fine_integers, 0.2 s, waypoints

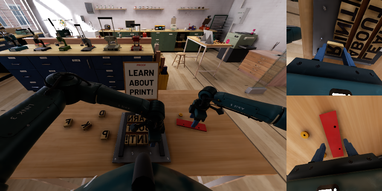R 457 -299 45, 0 0 -100, -97 26 0, 59. L 338 -44 65, 0 0 -100, 100 1 0, 48. Base. Head 0 40. Camera 114 0 534, 77 0 -64, 0 -100 0
45718,-29866,4535,19064,-24930,-25,5877,33822,-4445,6485,-22094,-22330,-13,4815,0,0,0,4,6996

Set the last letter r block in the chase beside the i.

45718,-29864,4538,19066,-24930,-25,5877,33721,-4496,5435,-22090,-22333,-15,4225,-20,19,1,0,6996
